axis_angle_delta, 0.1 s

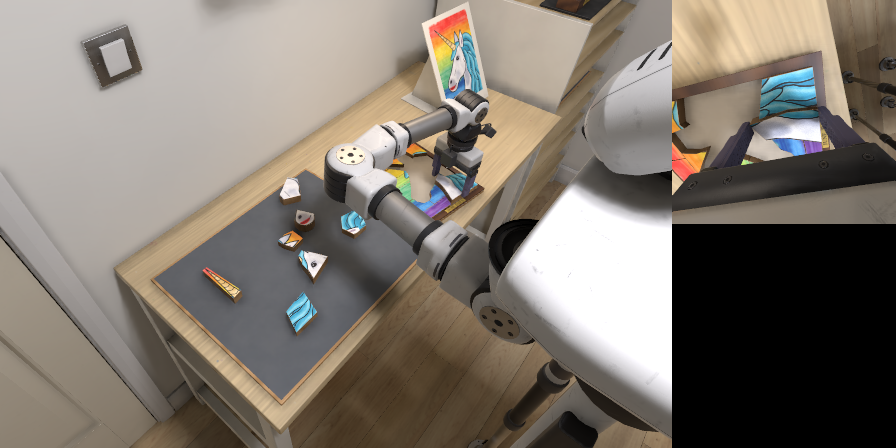R 557 -387 38, 1 0 -100, -99 15 -1, 91. Base. Camera 188 458 842, 45 -49 -74, -74 -67 0

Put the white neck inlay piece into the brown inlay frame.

position: -0.2 0.0 -0.3; rotation: 0.74 0.67 -0.01 0.5; gripper: 8.1
base: 0.0 0.0 0.0
